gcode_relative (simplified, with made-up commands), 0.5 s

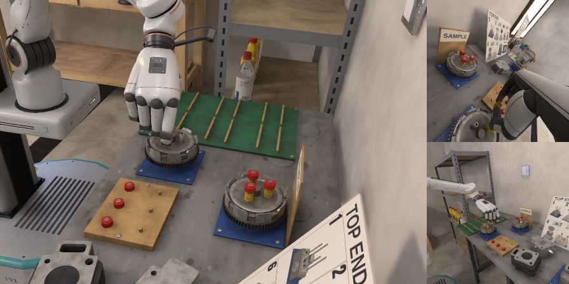R 608 -369 912, 1 -6 -100, 19 -98 6, 4, tips 24 47 155, 26 81 157, 9 64 89, -15 61 79, -31 59 72. Camera 804 -1033 1374, -12 82 -56, 98 17 5

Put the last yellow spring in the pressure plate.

G91 G1 X12.1 Y54.5 Z-1.5 A0.0 B0.0 C-0.3 S0.0
